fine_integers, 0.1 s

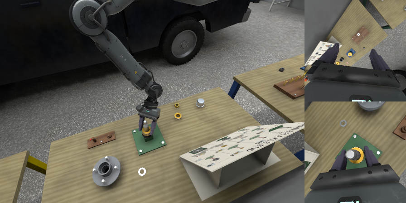R 210 -528 93, 30 -50 -81, -86 -51 -1, 53. L 518 386 634, 18 -10 -98, -94 -31 -14, 94. Base. Camera 545 -673 696, -58 34 -74, 58 81 -8
20982,-52827,9279,23759,-13516,7731,5296,51836,38630,63421,-24978,18285,-3179,9400,0,0,0

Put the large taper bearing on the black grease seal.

20990,-52850,8318,23741,-13481,7699,3834,51845,38608,63415,-24980,18287,-3184,9400,7,-9,1
